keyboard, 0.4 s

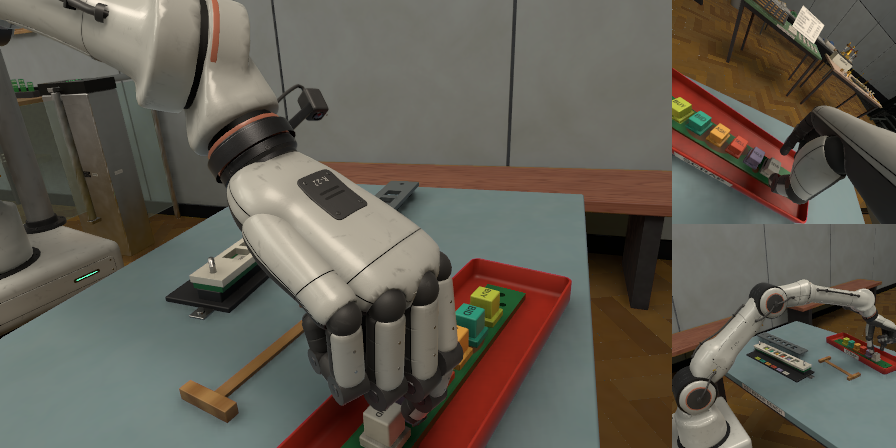R 11 263 307, 0 100 0, 79 0 -61, 22, tips 21 36 177, 22 97 178, 9 62 105, -14 57 94, -31 55 85. Base. Camera 1182, -3 37 93, 100 9 0

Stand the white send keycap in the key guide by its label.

> d3 f8 s1 q1
